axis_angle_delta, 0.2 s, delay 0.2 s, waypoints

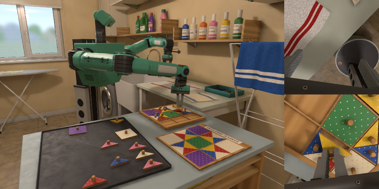R 664 -6 68, 0 -1 -100, -96 -27 0, 11. L 406 412 222, 0 0 -100, 0 -100 0, 110. Base. Camera 1021 -1092 439, -48 84 -26, 87 50 -1

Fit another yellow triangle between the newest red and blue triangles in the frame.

right position: 0.0 0.0 -0.4; rotation: -0.04 0.76 -0.65 0.3; gripper: 0.0
left position: 0.0 0.0 0.0; rotation: 0.47 -0.87 0.12 0.1
base: 0.0 0.0 0.1
